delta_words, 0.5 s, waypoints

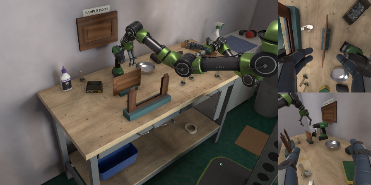R 391 758 1544, -99 10 -6, -6 0 100, 126, tips 0 -75 146, 12 74 147, -12 74 147. L -42 739 1318, 4 100 -5, -62 6 78, 62, tips 0 40 146, 12 -38 146, -12 -39 146. Base. Camera 1859, 2 59 81, 100 -4 0

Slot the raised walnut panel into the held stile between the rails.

R left 1 up 1 near 3 tipaway 0 L near 3 tipaway 0 open 1i500500500m500500500 B499501500
